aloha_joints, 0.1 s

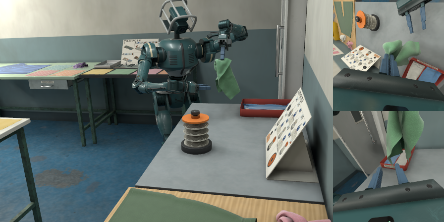R joints 59 24 -52 69 128 -61 -72, 563 11 184, -1 99 -16, 100 0 -2, 36. L joints 117 27 -95 74 101 -70 -73, 615 89 356, 50 -30 -81, -70 42 -58, 3. Torso joints 323. Base. Camera 2468 -714 712, -92 23 -31, 26 96 -6
[2.042, 0.479, -1.653, 1.290, 1.758, -1.222, -1.266, 0.02, 1.023, 0.414, -0.900, 1.204, 2.232, -1.062, -1.260, 0.32, 0.323, 0.000, 0.000, 0.000]

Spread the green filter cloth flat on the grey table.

[2.042, 0.480, -1.653, 1.290, 1.758, -1.222, -1.267, 0.03, 1.006, 0.327, -0.862, 1.081, 2.279, -1.139, -1.385, 0.32, 0.323, 0.000, 0.000, 0.000]
